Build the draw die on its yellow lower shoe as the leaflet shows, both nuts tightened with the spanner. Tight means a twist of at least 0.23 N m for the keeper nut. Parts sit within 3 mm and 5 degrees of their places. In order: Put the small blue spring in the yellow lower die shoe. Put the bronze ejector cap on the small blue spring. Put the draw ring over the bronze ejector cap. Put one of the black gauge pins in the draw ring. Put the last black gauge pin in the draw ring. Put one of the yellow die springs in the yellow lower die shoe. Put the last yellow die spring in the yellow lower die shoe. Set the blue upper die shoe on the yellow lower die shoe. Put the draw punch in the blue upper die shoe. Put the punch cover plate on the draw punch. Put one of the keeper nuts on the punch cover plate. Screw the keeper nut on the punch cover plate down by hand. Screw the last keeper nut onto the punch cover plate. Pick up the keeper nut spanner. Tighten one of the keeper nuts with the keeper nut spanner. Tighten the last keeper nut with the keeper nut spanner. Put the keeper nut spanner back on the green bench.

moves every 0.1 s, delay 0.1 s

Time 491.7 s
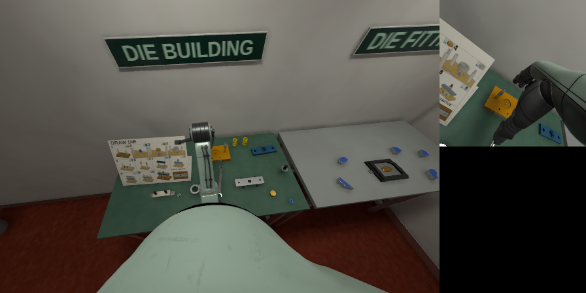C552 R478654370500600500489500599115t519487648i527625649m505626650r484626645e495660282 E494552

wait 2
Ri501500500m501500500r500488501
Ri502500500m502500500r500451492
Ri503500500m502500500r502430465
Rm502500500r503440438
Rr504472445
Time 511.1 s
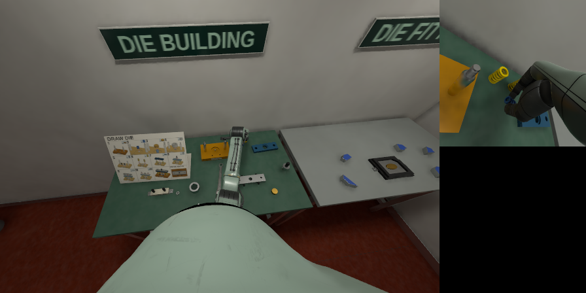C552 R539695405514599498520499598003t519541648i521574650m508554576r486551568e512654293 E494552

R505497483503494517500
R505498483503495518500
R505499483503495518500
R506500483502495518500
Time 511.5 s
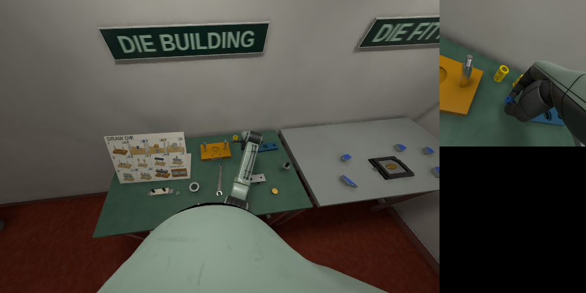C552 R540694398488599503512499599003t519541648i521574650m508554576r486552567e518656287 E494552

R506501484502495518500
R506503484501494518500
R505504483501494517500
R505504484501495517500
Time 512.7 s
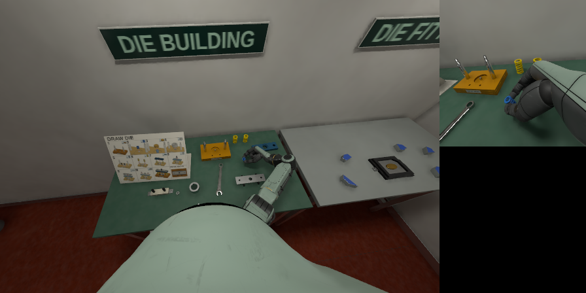C552 R544700377424564494489496599003t519541648i521574650m508554576r486552567e539650287 E494552

R501517495499499505500
R500515498499499502500
R500507499
hold
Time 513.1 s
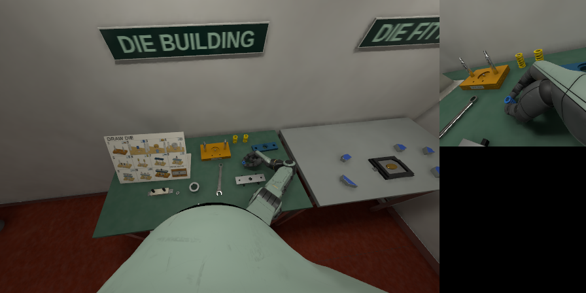C552 R544706375418557491487497599003t519541648i521574650m508554576r486552567e545644291 E494552

Rt502513496i502488496
R500500500500500499500t501508498i501492498
R500500500t501506498i501494498
Rm500500501
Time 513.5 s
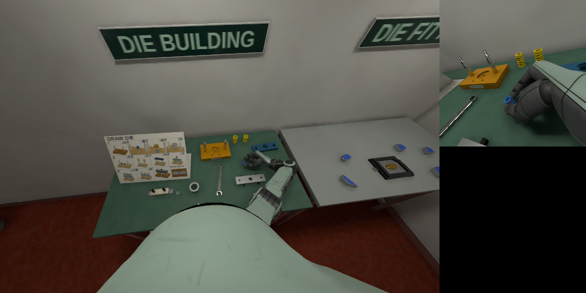C552 R544706375419558491487497599004t519541648i521575650m508554576r486552567e545644292 E494552

R500501500r500499501
R500503500
R500504500
R501504500
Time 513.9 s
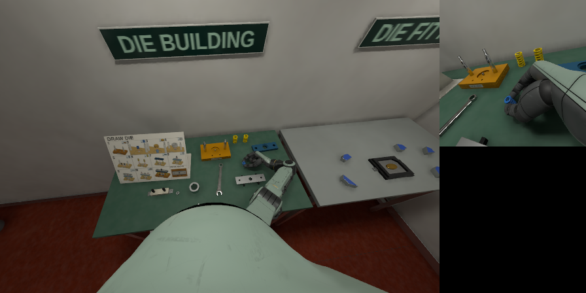C552 R544708375419558491487497599004t519541648i521575650m508554576r486551568e546644292 E494552

R502503500
R503502501
hold
hold
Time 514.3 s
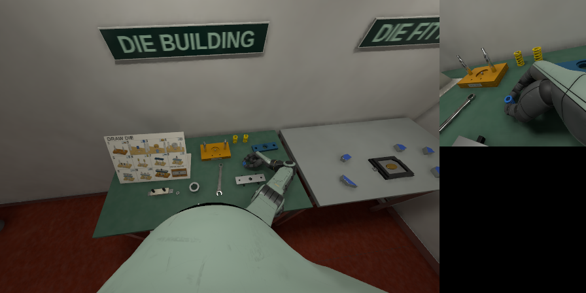C552 R545709375419558491487497599004t520541648i521575650m508554576r486551568e547642294 E494552

Rt500508498i501491498
Rt500510498i501490498
Rt501511497i502489497r500501499
Rt500505499i501495499
Rt500499500i500500499r500499500
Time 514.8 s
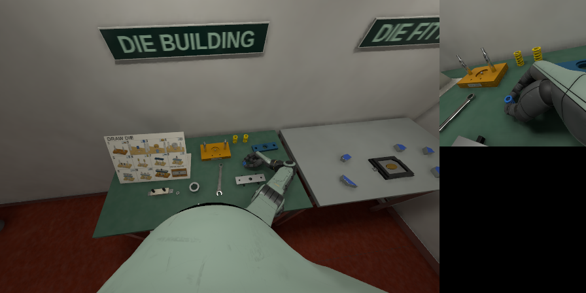C552 R545709375419558491487497599004t520541648i521575650m508554576r486552568e547642294 E494552

Ri500501500r500499501
Rt500499500
Rt500499500i500501500
Rt500499500
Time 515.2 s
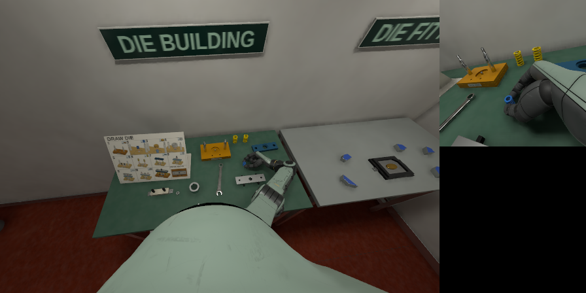C552 R545709375419558491487497599007t520540649i521577650m508554577r486551568e547642293 E494552

Rt500494499i499505499m500500501
Rt500492500i499507500m500500502r500500504
Rt500492500i499505500m500497506r500498506
Rm500500507r500499506
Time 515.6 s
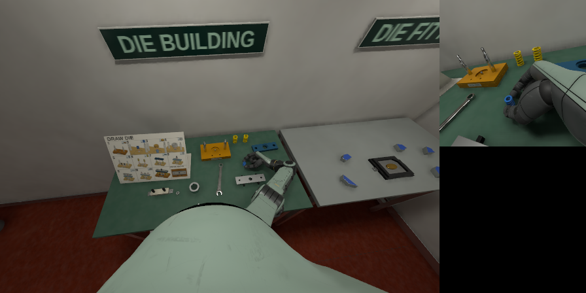C552 R545709375419558491487497599015t520533648i520582650m508554578r486551570e547642293 E494552

R500497500m499500507r501497509
R500491500m500500503r501498509
R500484500m500500503r500500507
R499479499m500500503r500501501
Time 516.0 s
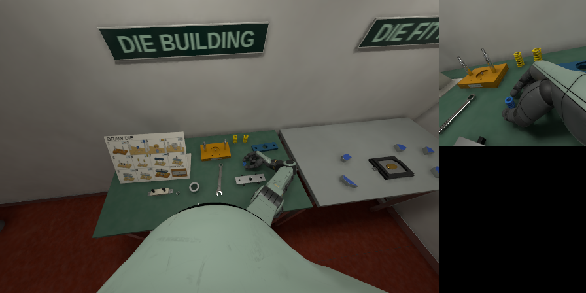C552 R545707375419558491487497599018t520530648i520583650m508553585r487547580e546643292 E494552

R499480499r500501498
R500486500m500500502
R500493501m500500502
hold
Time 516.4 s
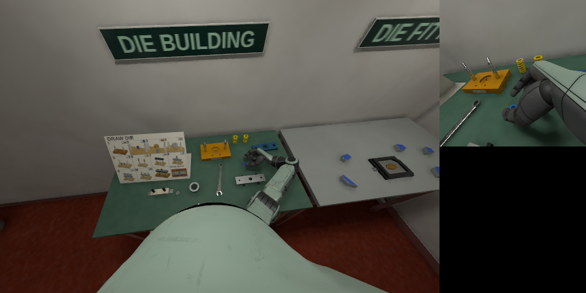C552 R545699375419558491487497599018t520530648i520583650m508553588r487548580e543647289 E494552

R500499500
hold
hold
Rt500498501i500502501m500500501
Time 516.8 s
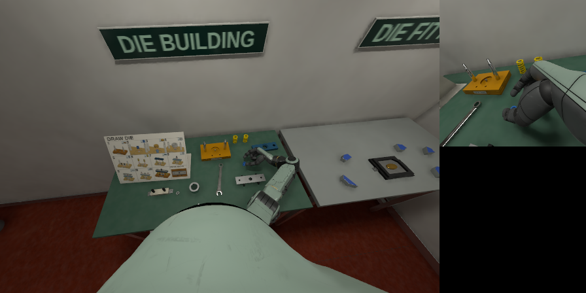C552 R545698375419558491487497599018t520530648i520583650m508552589r487548580e543647289 E494552

Rt499490502i501511502m499501510
Rt499475502i502525502m497517541
Rt500465499i505531500m498548555
Rt501470498i509529498m499562546
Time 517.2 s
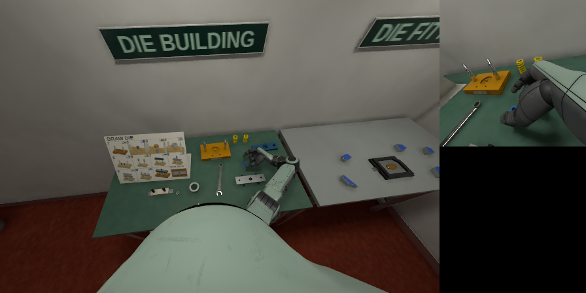C552 R545698375419558491487497599062t519507651i522608652m506568631r487548580e543647289 E494552

Rt501480497i508518497m502550519
Rm503530503
Rm502515499
Ri501501500
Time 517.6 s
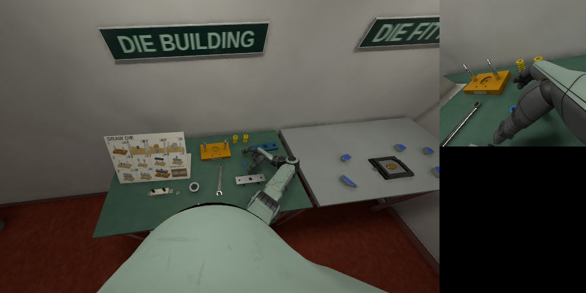C552 R545698375419558491487497599115t520488648i530625649m508621650r487548580e543647289 E494552

R499500500500500498500t500503501i501494501m500493500
R499500500501500494500t500507501i500491501m500488500
R498499500501500490500t500510501i500490500m500488500
R497498499501500486500t500511500i500493499m500490500
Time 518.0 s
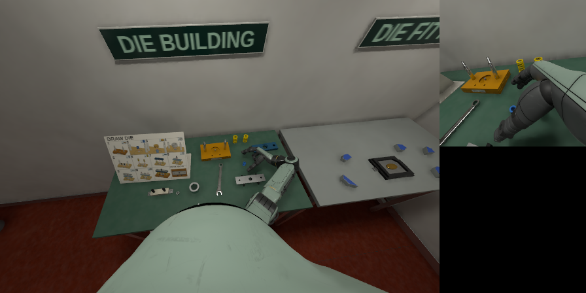C552 R545698375424565492487497599101t520494649i530615651m508614650r487548580e540649287 E494552

R496499499501500483500t500510500i500493499m500490500
R496499500502500483500t500510500i500492500m500489500
R496499500502500483500t500511500i500490500m500489500
R496500500502500483500t500511500i500490500m500489500
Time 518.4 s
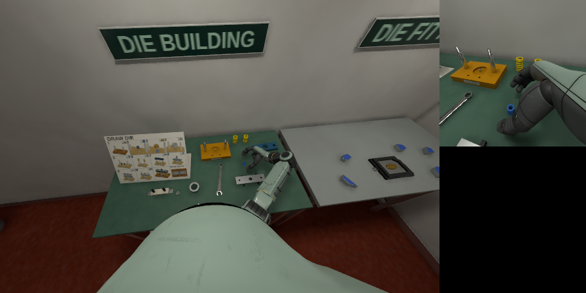C552 R545699375441581494487498599080t520505649i530607650m508603650r487548580e534654283 E494552

R496500500502500483500t500511500i500489500m500489500
R496500500501499483500t500510500i500489500m500489500
R496500499501499482500t500510500i500489500m500494500
R496500499502500482500t500509500i500490500m500495500
